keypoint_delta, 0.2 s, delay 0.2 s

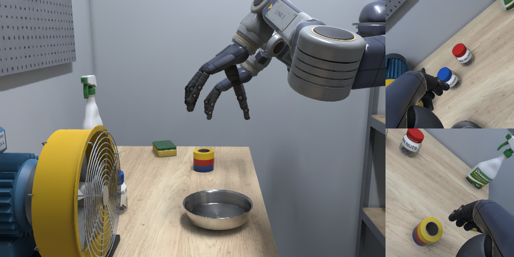R 99 230 1138, 0 100 0, -99 0 11, 92, tips 15 -7 124, 21 101 126, 4 100 126, -13 101 122, -28 100 105. L 53 158 896, 0 100 0, 100 0 -6, 96, tips 15 12 123, 21 -106 124, 4 -106 125, -13 -107 122, -28 -104 102. Camera 396, 0 23 97, 100 1 0

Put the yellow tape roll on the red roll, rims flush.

R502499499496500502505501501t500500500i500500500m500500500r500500500l500500500 L500500500499501500499500500
